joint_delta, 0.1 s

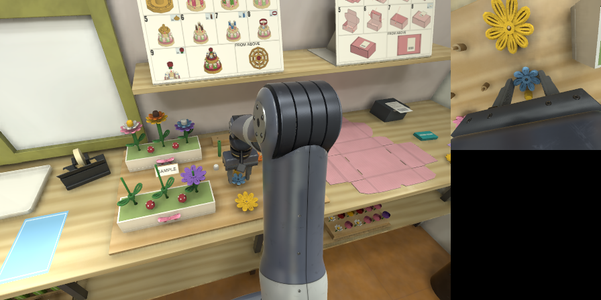R joints 5 34 87 1 59 -6, 508 -40 50, 0 1 -100, 0 100 1, 54. Torso joints 360. Base. Head -14 41. Camera 23 133 634, 73 -18 -66, -24 -97 0

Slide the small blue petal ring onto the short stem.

R501472479500549500496 B500500500
